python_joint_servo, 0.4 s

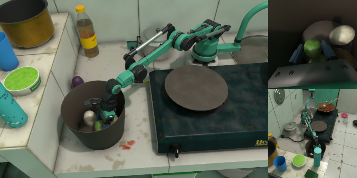R joints 54 78 98 0 62 -169, 343 -464 660, 28 -38 -88, -89 -44 -10, 45. Camera 736 -322 1309, -65 -2 -76, 4 100 -6
arm.servo_j([0.935, 1.355, 1.714, 0.005, 1.082, -2.946])
arm.gripper.move(0.045)

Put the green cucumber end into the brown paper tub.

arm.servo_j([0.927, 1.409, 1.740, 0.005, 1.082, -2.947])
arm.gripper.move(0.058)
